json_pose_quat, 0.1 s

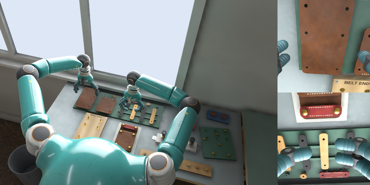R 506 -27 110, -1 0 -100, 0 100 0, 31, tips 0 -25 130, 12 23 131, -12 23 130. L 594 267 77, 1 0 -100, 1 -100 0, 107, tips 0 63 146, 12 -62 146, -12 -62 146. Base. Camera -372 -207 1158, 69 12 -71, 23 -97 7
{"right": {"position": [0.506, -0.027, 0.110], "rotation": [0.005, 0.001, -1.000, 0.000], "gripper": 0.031, "thumb": [0.000, -0.025, 0.130], "index": [0.012, 0.023, 0.131], "middle": [-0.012, 0.023, 0.130]}, "left": {"position": [0.594, 0.267, 0.077], "rotation": [0.002, -1.000, -0.006, -0.005], "gripper": 0.107, "thumb": [0.000, 0.063, 0.146], "index": [0.012, -0.062, 0.146], "middle": [-0.012, -0.062, 0.146]}, "base": [0.000, 0.000, 0.000]}

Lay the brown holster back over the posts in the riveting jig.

{"right": {"position": [0.542, -0.057, 0.110], "rotation": [0.004, 0.001, -1.000, 0.001], "gripper": 0.030, "thumb": [0.000, -0.024, 0.129]}, "left": {"position": [0.594, 0.268, 0.077], "gripper": 0.108, "thumb": [0.000, 0.063, 0.145]}}
